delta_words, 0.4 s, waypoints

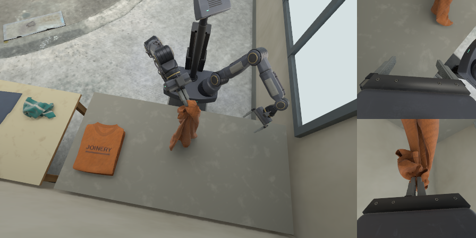R 65 673 354, 47 46 -76, 84 4 54, 4. L 518 1046 406, -52 82 -24, -48 -5 88, 110. Base. Camera 2069, 4 92 38, 100 -4 0

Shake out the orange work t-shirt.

R right 24 up 99 near 5 tipnear 13 cw 4 tipright 9 close 2 L left 22 down 10 away 1 tipnear 5 cw 9 tipleft 6 B500500500
